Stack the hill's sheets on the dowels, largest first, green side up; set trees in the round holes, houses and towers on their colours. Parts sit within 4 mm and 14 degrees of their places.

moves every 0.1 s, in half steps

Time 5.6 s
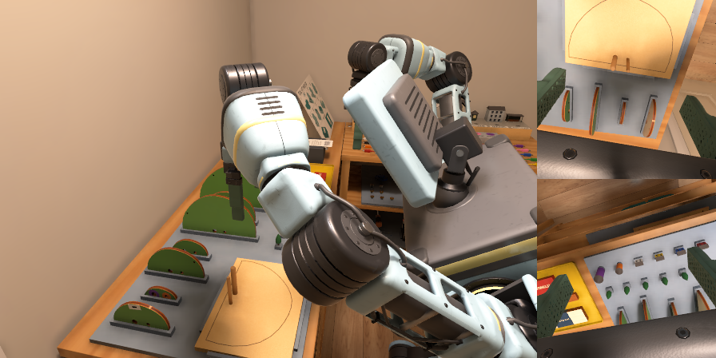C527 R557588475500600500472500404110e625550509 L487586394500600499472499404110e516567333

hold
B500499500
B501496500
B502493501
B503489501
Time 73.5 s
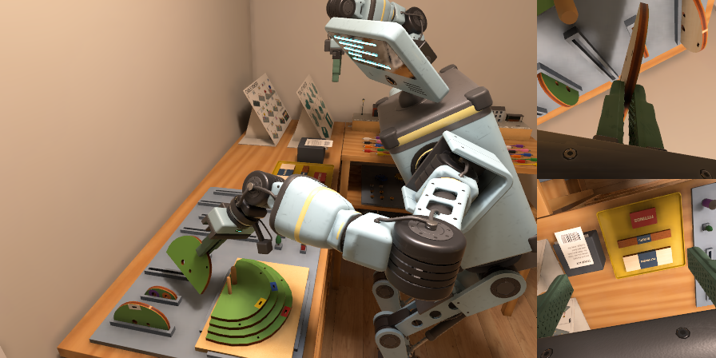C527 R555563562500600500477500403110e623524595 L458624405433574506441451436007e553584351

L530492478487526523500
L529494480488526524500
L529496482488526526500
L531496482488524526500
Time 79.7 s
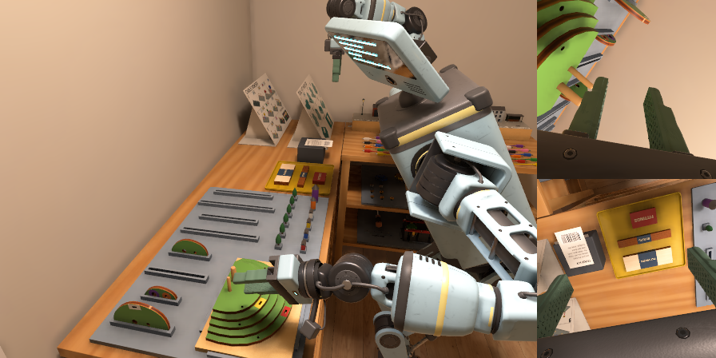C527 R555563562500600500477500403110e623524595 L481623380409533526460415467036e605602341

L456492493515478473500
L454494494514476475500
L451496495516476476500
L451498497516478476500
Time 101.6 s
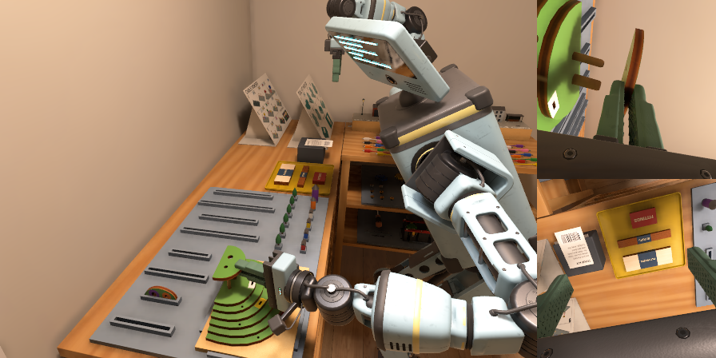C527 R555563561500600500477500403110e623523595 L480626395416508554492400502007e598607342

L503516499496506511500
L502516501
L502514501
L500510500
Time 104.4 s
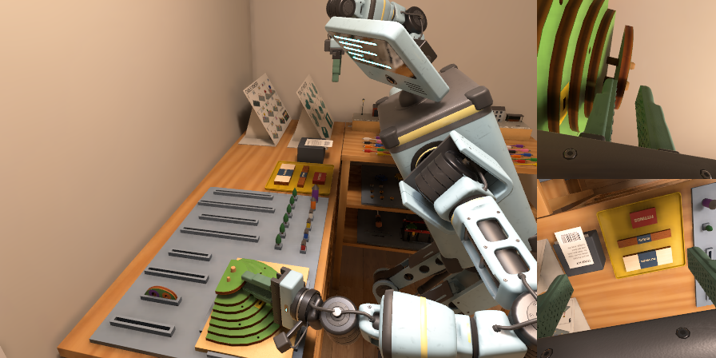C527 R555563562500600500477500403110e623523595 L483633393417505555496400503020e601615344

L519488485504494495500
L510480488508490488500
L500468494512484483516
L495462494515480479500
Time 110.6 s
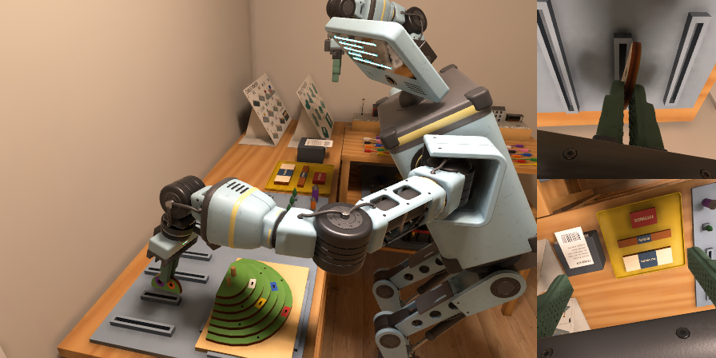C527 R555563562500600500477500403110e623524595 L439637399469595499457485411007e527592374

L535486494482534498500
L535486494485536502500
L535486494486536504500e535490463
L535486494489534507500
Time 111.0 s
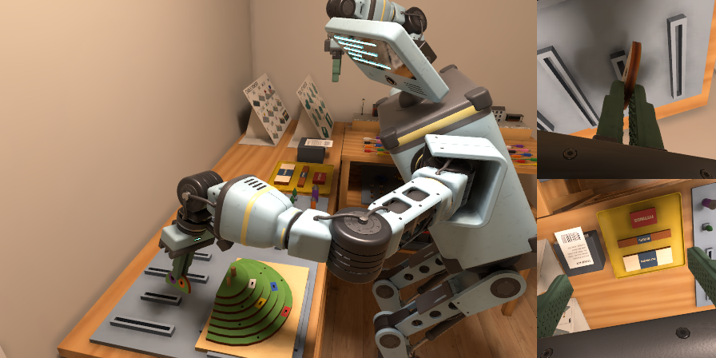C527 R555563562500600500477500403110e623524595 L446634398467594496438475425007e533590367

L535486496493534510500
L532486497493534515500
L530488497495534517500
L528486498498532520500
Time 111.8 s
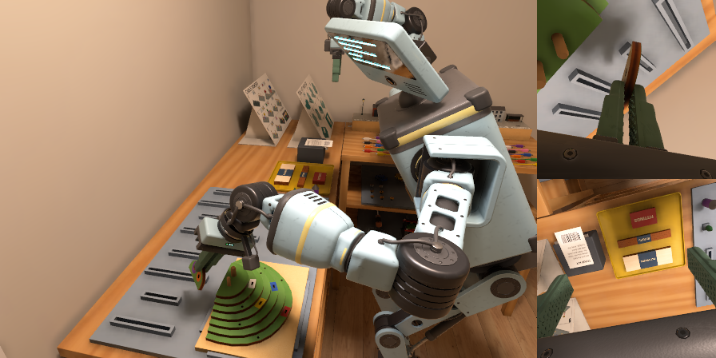C527 R555563562500600500477500403110e623524595 L459628397441580511423448465007e555591350

L521488500500526527500
L521490500499524529500
L521490500499524531500
L523492501499522531500
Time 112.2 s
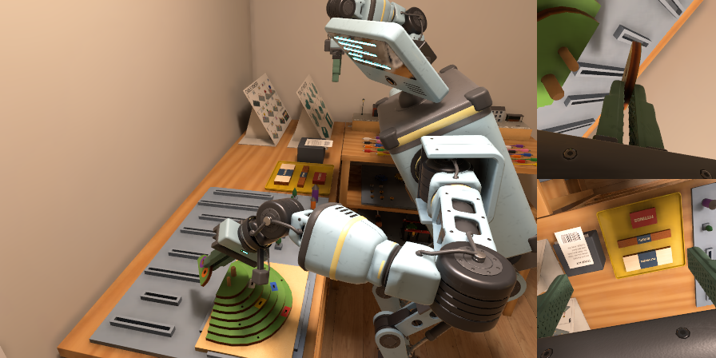C527 R555563562500600500477500403110e623524595 L464625397428565523431431479007e567592344

L521492500501522532500
L521494500499520531500
L521494500499520531500
L523498501498520533500
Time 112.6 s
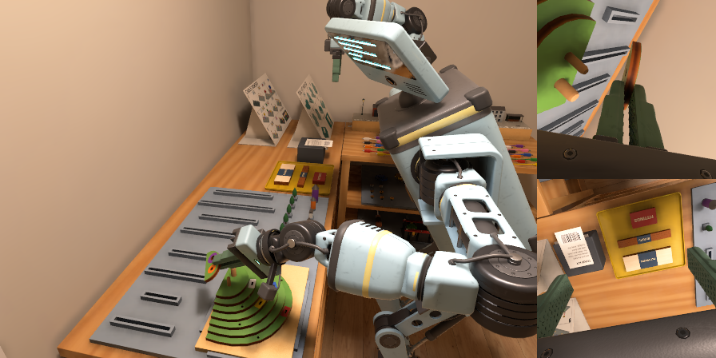C527 R555563562500600500477500403110e623524595 L469624397419547534447416489007e579591341

L521498498498518533500
L521500498498518533500
L521502500498518535500
L521504500496518534500
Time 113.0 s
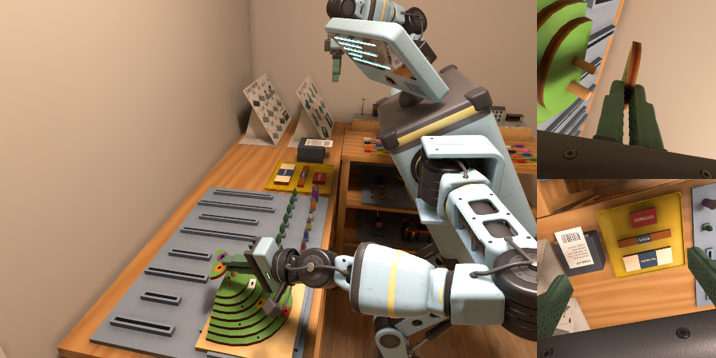C527 R555563562500600500477500403110e623524595 L474624397415527545469405497007e588592340

L518504502496516534500
L515508500496514532500
L512510502495514530500
L508512500495510522500e507530504
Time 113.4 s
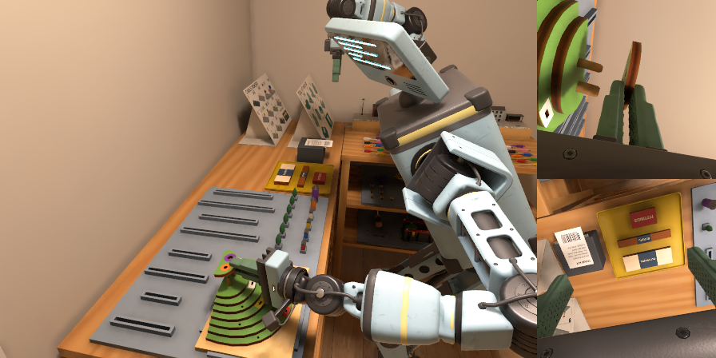C527 R555563561500600500477500403110e623524595 L477626397416509553491400502007e593604341

L504512501498506514500e501516503
L502516501
L502516501499502502500
L500512500
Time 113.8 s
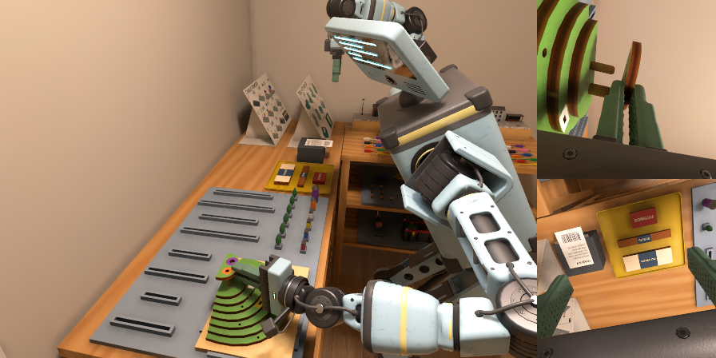C527 R555563562500600500477500403110e623524595 L477629397417505555496400503007e593607341

L500504500500500500500
L500500500
hold
hold
L500504500
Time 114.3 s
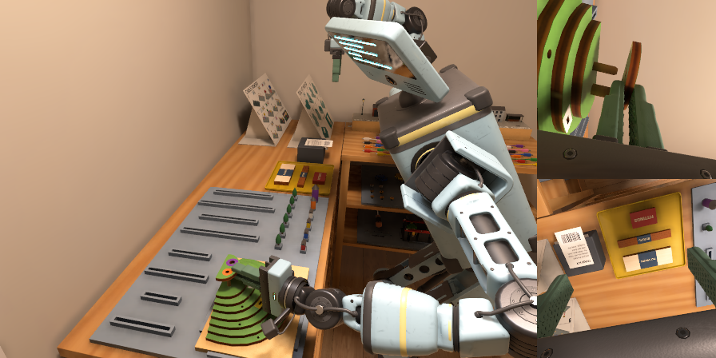C527 R555563562500600500477500403110e623524595 L477629397417505555496400503007e593607341

L502508501
L502510501
L502510501
L500510500
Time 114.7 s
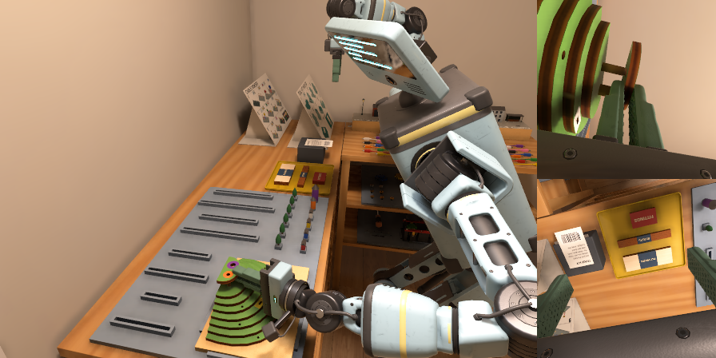C527 R555563562500600500477500403110e623524595 L477631397417505555496400503007e593608342

L500510500
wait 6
L501502498
hold
hold
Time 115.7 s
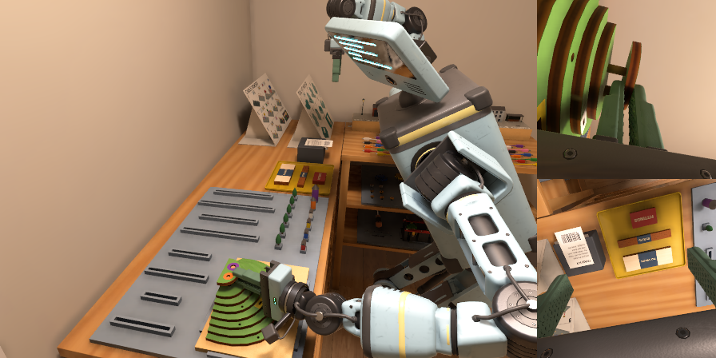C527 R555563562500600500477500403110e623524595 L477632397417505555496400503007e593609342

L501500498
L501500498500500500511
hold
hold
hold
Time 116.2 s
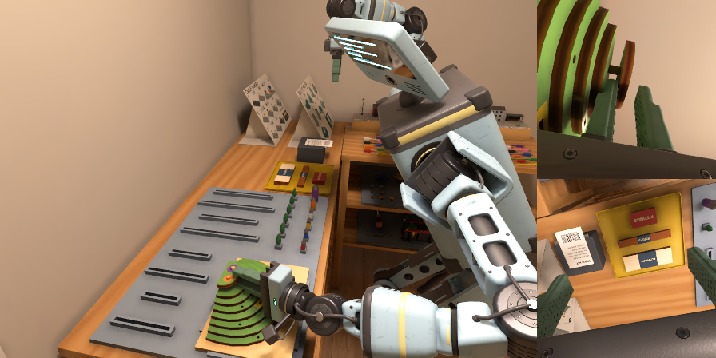C527 R555563561500600500477500403110e623524595 L478633397417505555496400503018e593608342

hold
L510498495
L521498488
L523496486501498498500
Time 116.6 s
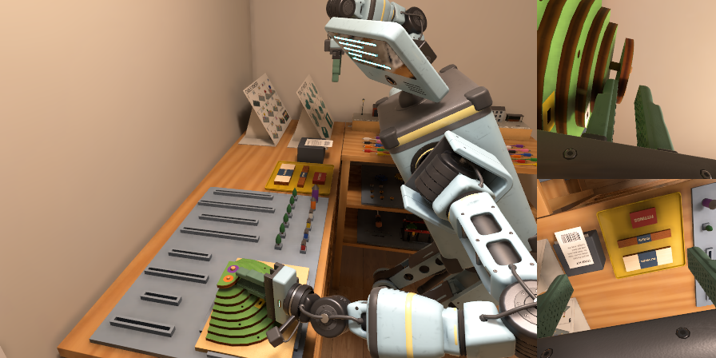C527 R555563562500600500477500403110e623524595 L480632395417505555496400503018e595608341

L521494488502496494500
L512492495504492489500
L505490504506488481513
L501486509506482475500
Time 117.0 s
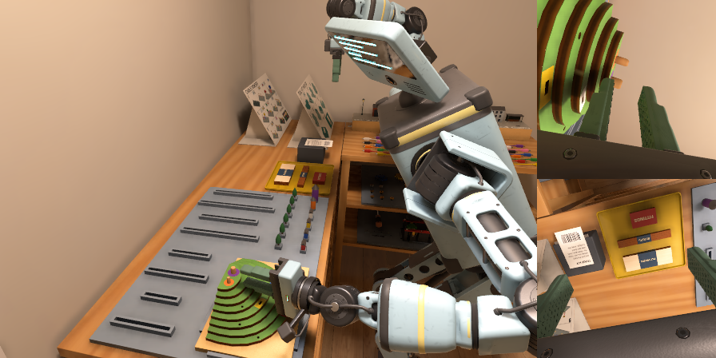C527 R555563562500600500477500403110e623524595 L482631395414511550487401500025e600606341

L500484515507480471500
L500482519508480469500
L498482520508478469500
L497484524508478469500
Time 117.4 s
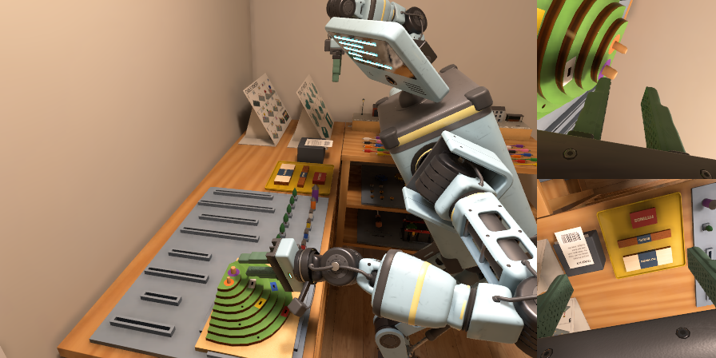C527 R555563562500600500477500403110e623524595 L482626399412531536463408490031e598605341

L496488526508478469500
L496490528505478470500
L494492527505478470500
L495496530506478468500
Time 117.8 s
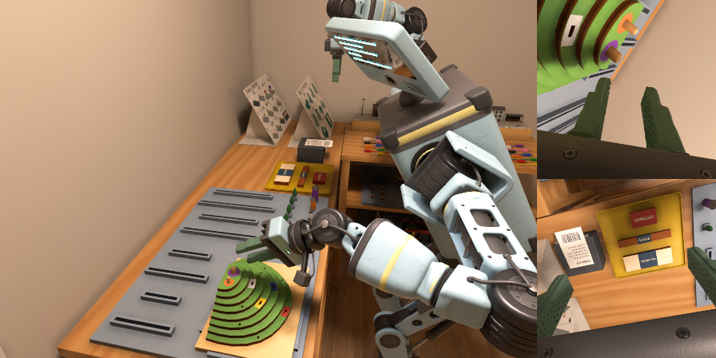C527 R555563562500600500477500403110e623524595 L481624405416549524446419478031e587602341

L496500532508478469500
L499504537507478471500
L503506539505476470500
L510510541505476470500
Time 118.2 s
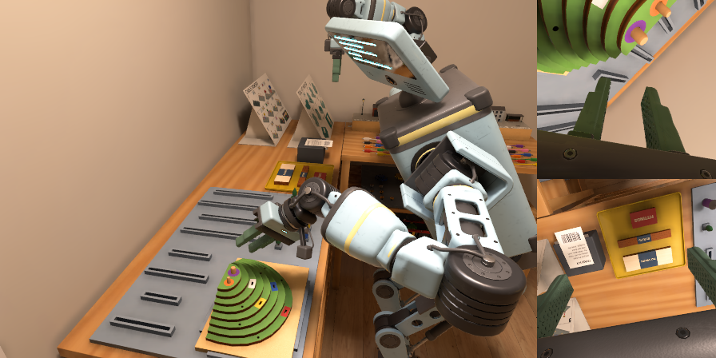C527 R555563562500600500477500403110e623524595 L481625413426566513434434464031e570593344

L514512542505476470500
L518514543505476470500
L520514544504476472500
L524516545506476473500
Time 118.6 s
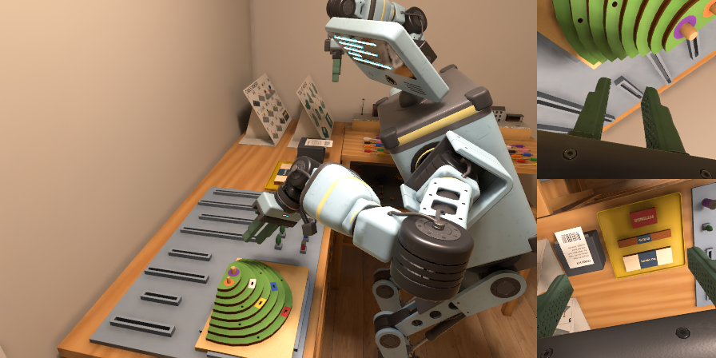C527 R555563562500600500477500403110e623524595 L486628422441580504430450449031e555583350

L525514548507476471500
L527514548507476471500
L528516546505476470500
L528516546505476470500
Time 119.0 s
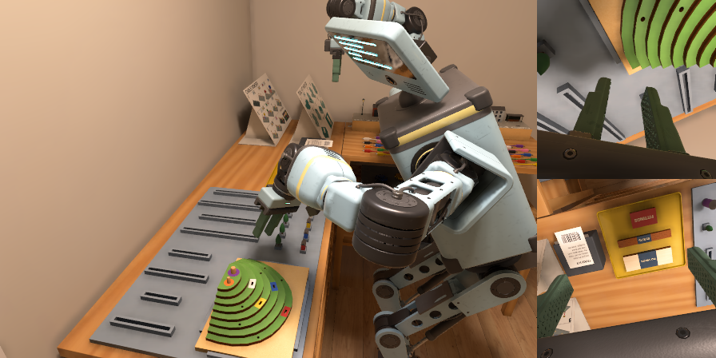C527 R555563562500600500477500403110e623524595 L491631431457590499431466436031e542577360

L528514546506476473500
L526516544506476473500
L527516542506474473500
L526516539507474471500
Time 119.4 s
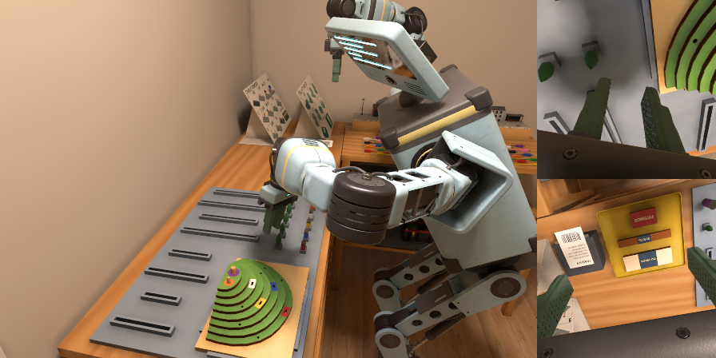C527 R555563562500600500477500403110e623524595 L497635442480598497441485421031e533574370

L522518536509476471500
L517520526508480475500
L514520517506482481500
L508518509504488487500
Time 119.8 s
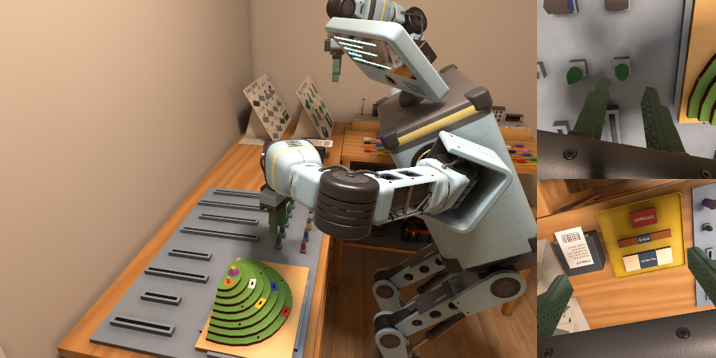C527 R555563562500600500477500403110e623524595 L501639447497600500452498412031e528575375

L503516503502494492500
L502510501
L500504500
hold
hold
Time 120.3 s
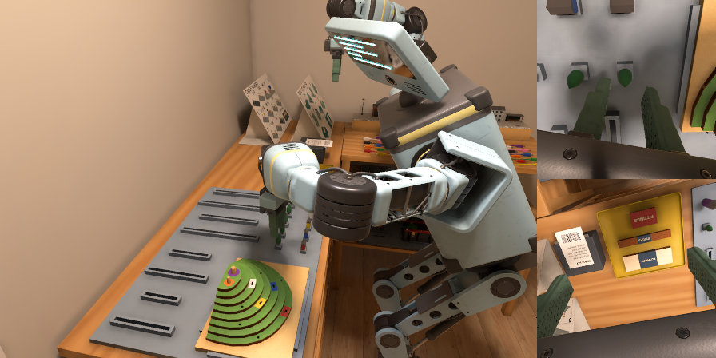C527 R555563562500600500477500403110e623524595 L501641447499600501453500412031e528576375

L500512500
L500524500
L502534501
L501538503
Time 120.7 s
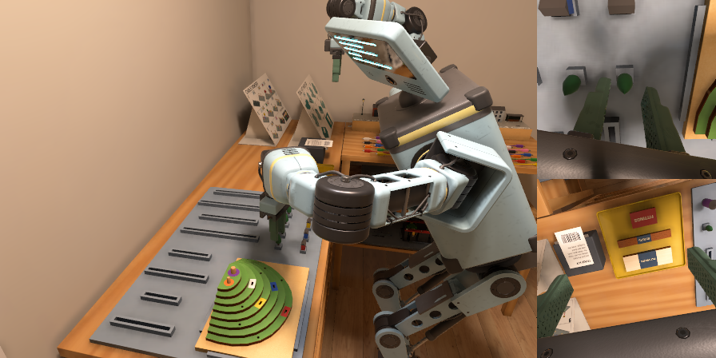C527 R555563562500600500477500403110e623524595 L501645447499600500453500412031e527578375

L502532501
L500520500
hold
hold
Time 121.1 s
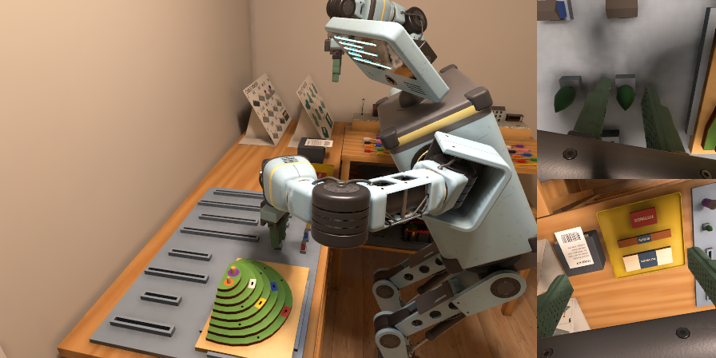C527 R555563562500600500477500403110e623524595 L501650447499600500453500412031e527581376

L498500499500500500481
hold
L500500500
hold
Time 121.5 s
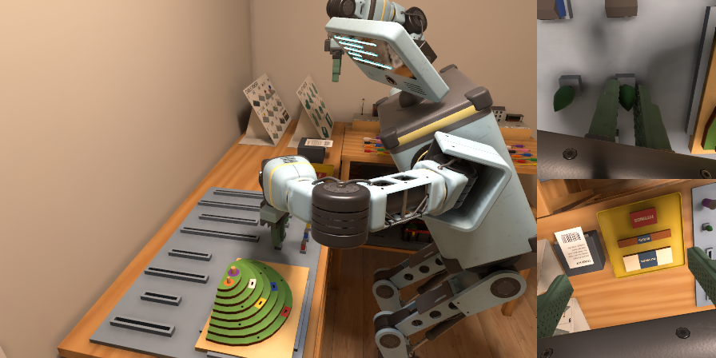C527 R555563562500600500477500403110e623524595 L501650447500600500453500412015e527581376

L500498500
L500488500500500500496e502488501
L501476498
L500468487
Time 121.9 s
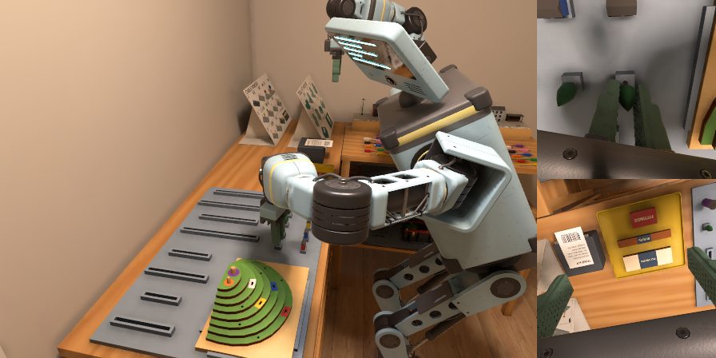C527 R555563562500600500477500403110e623524595 L501648447499600500453500412015e527579376

L497464470
L497466443
L494468419
L494470404e558506441
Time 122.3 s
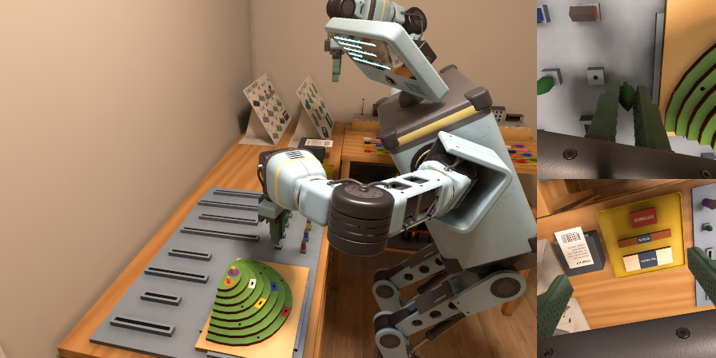C527 R555563562500600500477500403110e623524595 L500640436499600501453500412015e535579367

L493472400e561506444
L493476400
L492480399498500499500
L490482398
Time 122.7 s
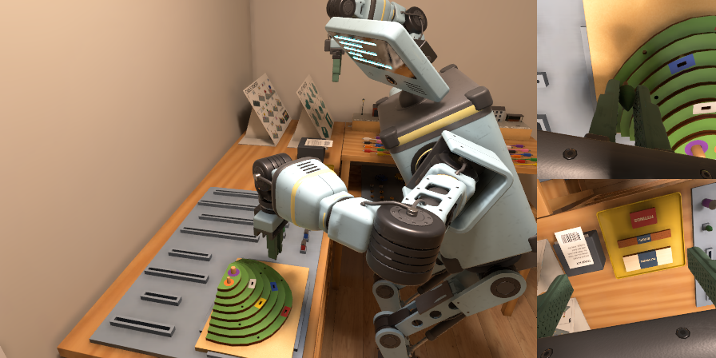C527 R555563562500600500477500403110e623524595 L499635414500600501453500412015e548582355

L488486398
L485492399
L481496398
L479502399
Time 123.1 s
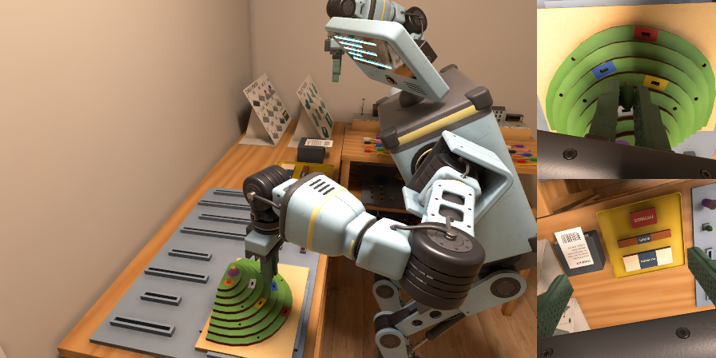C527 R555563562500600500477500403110e623524595 L495633392500600500453500412015e558586348

L476510402
L477522413
L481532427
L487532454
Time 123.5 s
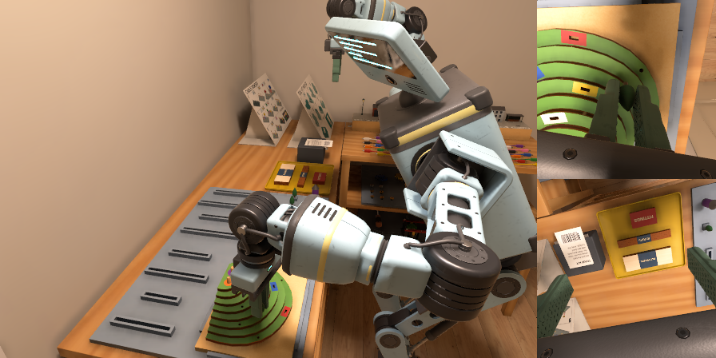C527 R555563562500600500477500403110e623524595 L491637373500600500453500412015e563589346

L492530479
L497524495
L500520500
hold
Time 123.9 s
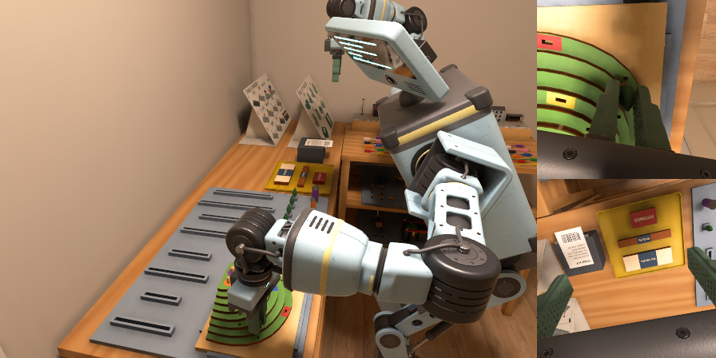C527 R555563562500600500477500403110e623524595 L490643370500600499453499412015e563590346

hold
hold
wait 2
L497500501
hold
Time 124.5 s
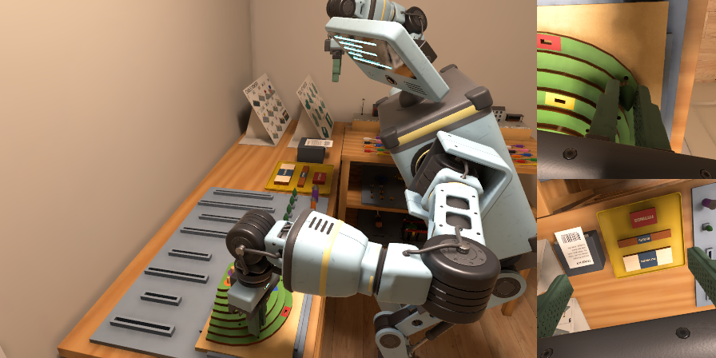C527 R555563562500600500477500403110e623524595 L489643370500600500453499412015e563590346

L499500502
hold
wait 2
L501504498
L501510498
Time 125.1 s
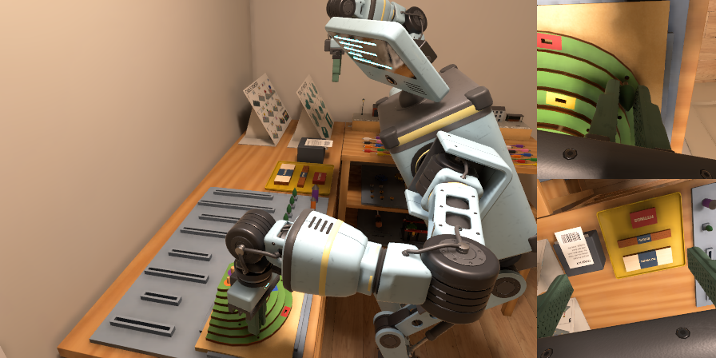C527 R555563562500600500477500403110e623524595 L490643370500600500453499412015e563590346

L503512499
L501512498
L500512500
L500512500
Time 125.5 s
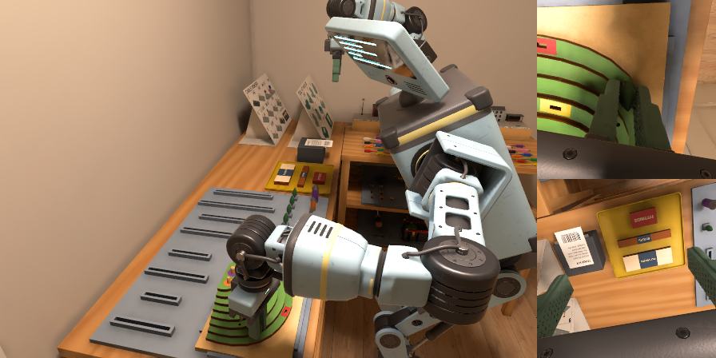C527 R555563562500600500477500403110e623524595 L490646370500600500453499412015e563590346

L500510500
hold
hold
L500500500500500500510
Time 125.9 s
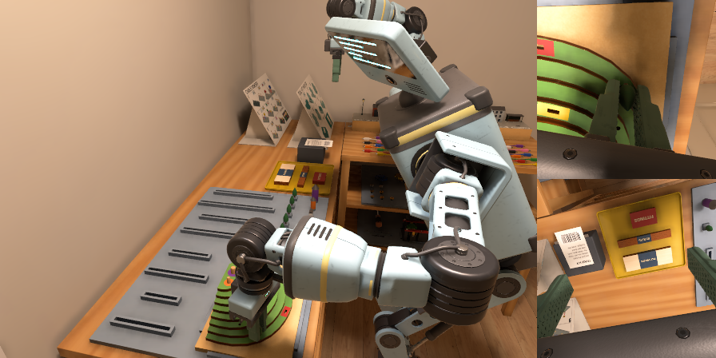C527 R555563562500600500477500403110e623524595 L490647370500600500453499412015e563590346

L500500500500500500507
hold
hold
hold
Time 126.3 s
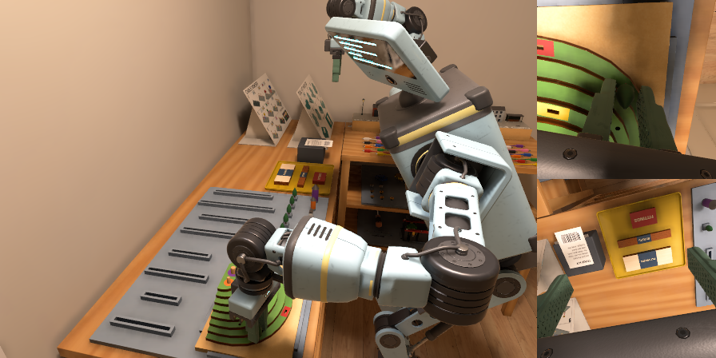C527 R555563562500600500477500403110e623524595 L490647370499600500453499412022e563590346

L500494500
L500482500
L501466503
L501454504
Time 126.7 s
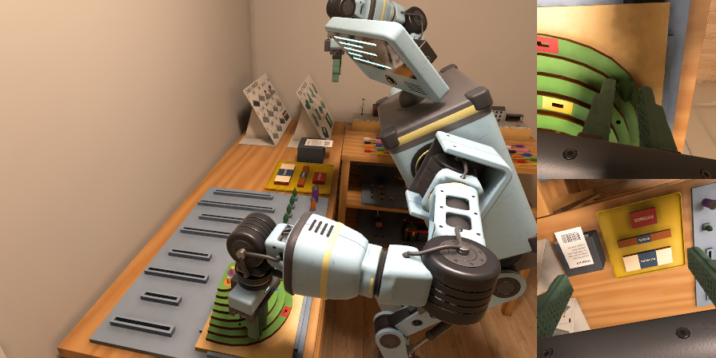C527 R555563562500600500477500403110e623524595 L490643370499600500453499412022e563590346

L503454518500504500500
L507466540500506500509
L511478566500508500500
L513486588500510500500
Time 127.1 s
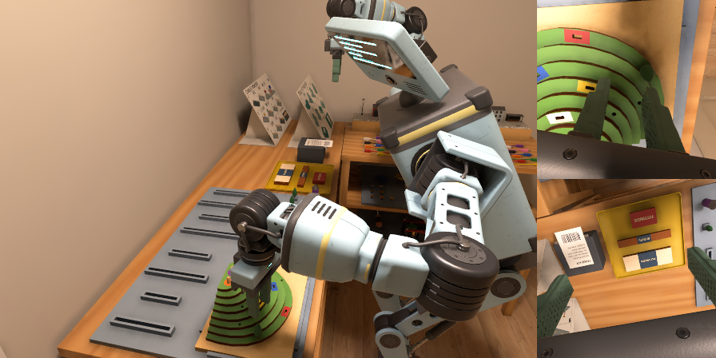C527 R555563562500600500477500403110e623524595 L491636378499600500450499414031e561588347

L515492601500512500500
L516494603501510498500
L517496601501510498500e459482525
L515498601502510501500e456478528
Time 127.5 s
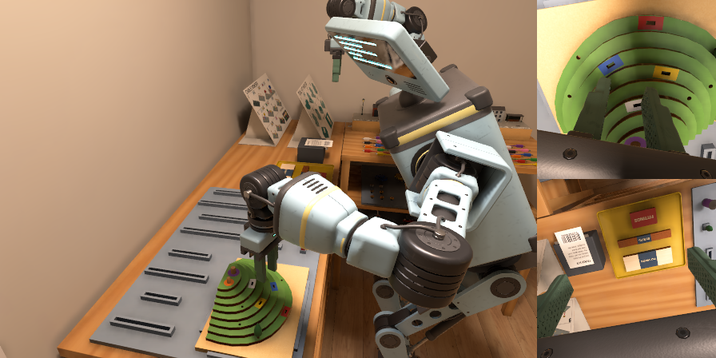C527 R555563562500600500477500403110e623524595 L494634398500600500444499417031e553586351

L515500601502510501500
L516500603500510500500
L516500603500510500500
L516500603503510499500
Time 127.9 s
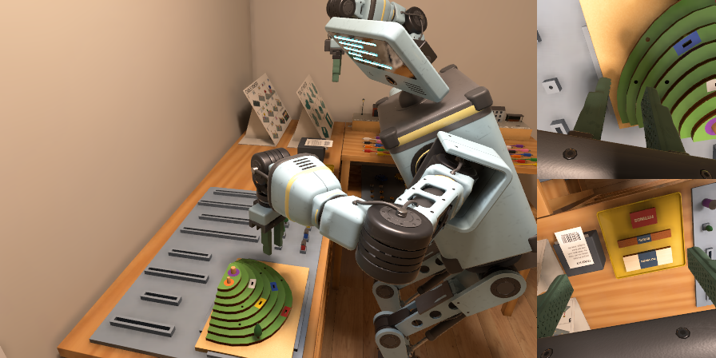C527 R555563562500600500477500403110e623524595 L498634422499600499437499422031e542582359

L517502601503510499500e442478558
L517502601500512500500
L514504603500512500500
L515510601500510500500
